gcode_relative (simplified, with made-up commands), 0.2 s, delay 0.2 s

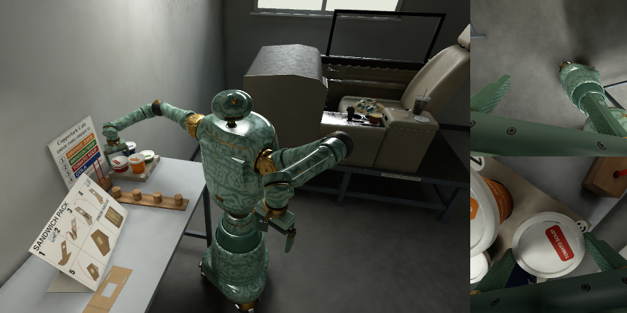R 336 -648 97, 0 0 -100, 98 -20 0, 101. L 353 448 372, 0 0 -100, 0 -100 0, 110. Base. Camera 837 741 1072, -60 -55 -58, -68 73 1

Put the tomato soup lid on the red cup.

T1 G91 G1 X0.5 Y-0.1 Z-3.6 A0.0 B0.0 C0.0 S97.0
